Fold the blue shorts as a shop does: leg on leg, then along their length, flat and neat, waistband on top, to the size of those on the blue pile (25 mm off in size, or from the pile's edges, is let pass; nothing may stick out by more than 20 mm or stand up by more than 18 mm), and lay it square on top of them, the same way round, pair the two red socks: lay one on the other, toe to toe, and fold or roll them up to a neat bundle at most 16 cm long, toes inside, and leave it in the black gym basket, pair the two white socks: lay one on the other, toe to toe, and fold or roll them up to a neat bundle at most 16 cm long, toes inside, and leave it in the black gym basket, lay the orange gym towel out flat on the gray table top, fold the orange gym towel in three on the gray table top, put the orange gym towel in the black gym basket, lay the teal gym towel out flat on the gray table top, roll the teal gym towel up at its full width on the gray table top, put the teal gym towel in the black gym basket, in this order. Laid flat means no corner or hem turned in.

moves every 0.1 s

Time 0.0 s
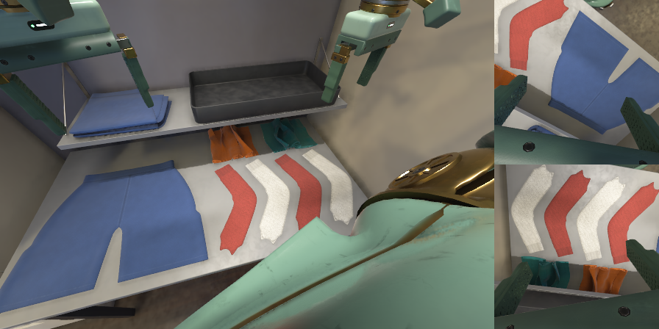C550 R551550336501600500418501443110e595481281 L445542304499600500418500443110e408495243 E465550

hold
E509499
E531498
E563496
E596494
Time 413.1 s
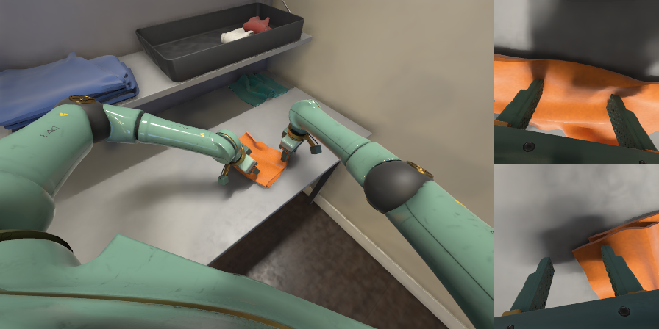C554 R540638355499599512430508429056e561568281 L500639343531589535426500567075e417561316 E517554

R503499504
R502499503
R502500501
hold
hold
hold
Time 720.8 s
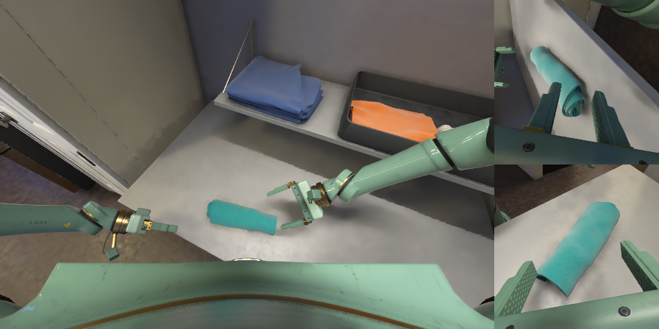C556 R521640293417555488461461584098e604549292 L440650283586552499450583523036e369558260 E500556

hold
hold
hold
hold
R498500502502500500500
R495501506505499499500
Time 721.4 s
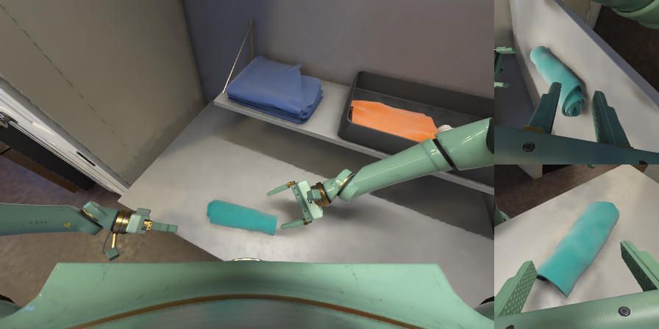C556 R520640293417555488461460583098e604549292 L441650283586552499450583523036e369558260 E500556

R493502511509498497500
R490503516513497495500e494501504
R486504520517496494500e491502506
R484503522519495492500e490503506
R484502523520494490500e490504505
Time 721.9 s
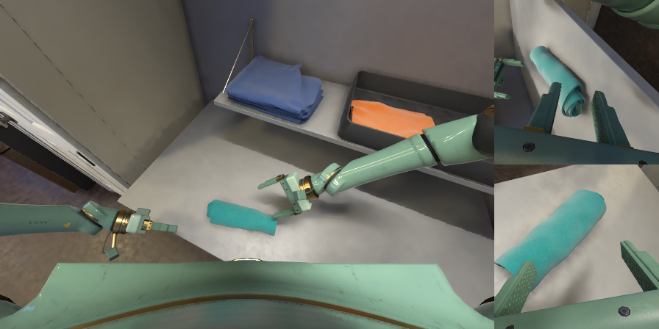C556 R514642303424565498451444567098e600550294 L441650283586552499450583523036e369558260 E500556

R483501524522492488500e489505505
R483500522522489486500e487507506
R484498518520487484500e487507506
R485496513518484483500e487508505
R486493508516480482500e485508505
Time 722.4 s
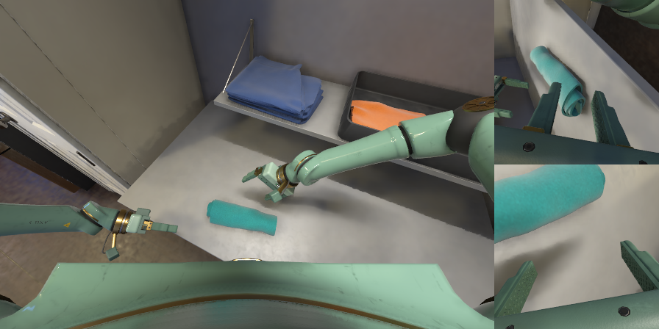C556 R505642314442581511424442529098e593553298 L441650283586552499450583523036e369558260 E500556

R488489502513477481500e485507505
R489487496510473481500e484508505
R491484491508470482500e483507505
R493481486505467483500e482506505
R495479483503465485500e483506504
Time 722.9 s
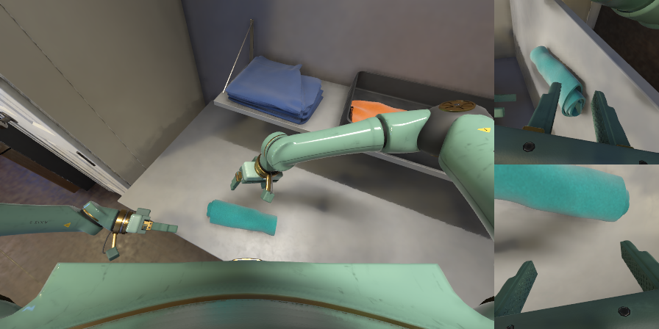C556 R499634311468595504409470472098e584557300 L441650283586552499450583523036e369558260 E500556

R496477482501464488500e483505504
R498476483499464490500e485505503
R499476485499465492500e486505502
R500477486499467494500e487505502
R501479488498470496500e489504502
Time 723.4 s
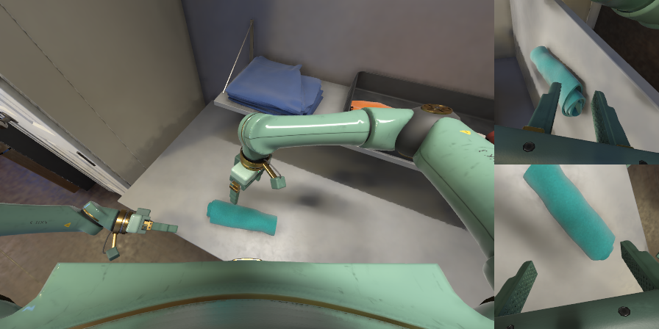C556 R498621303487599489443484420098e576559302 L441651283586552499450584523036e369558260 E500556

R501482491498474497500e490503501
R501486494499479498500e492502501
R501489496499484499500e494502501
R501493497499489499500e496500501
Re498500500
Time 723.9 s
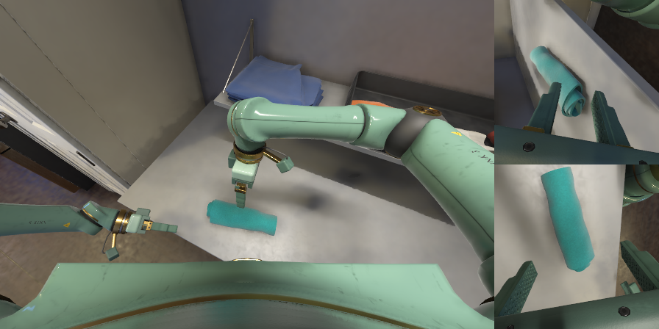C556 R498613300496598483476483405098e572560302 L440650283586552499450583523036e369558260 E500556

R500499500500499500500
hold
hold
R499507499500500500503
R497515499
